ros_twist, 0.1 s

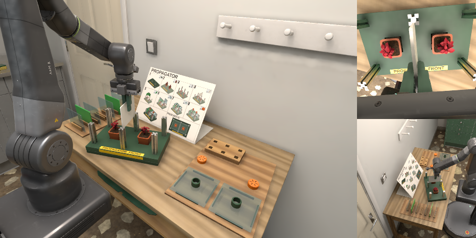R 421 60 197, 0 0 -100, 41 -91 0, 3. Base. Camera -89 -568 600, 71 50 -50, 60 -80 4

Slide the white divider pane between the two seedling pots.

twist: {linear: {x: -0.007, y: -0.008, z: -0.095}, angular: {x: 0.00, y: 0.00, z: 0.00}}
gripper: {position: 0.000}
cmd_vel: {linear: {x: 0.000, y: 0.000}, angular: {z: 0.00}}
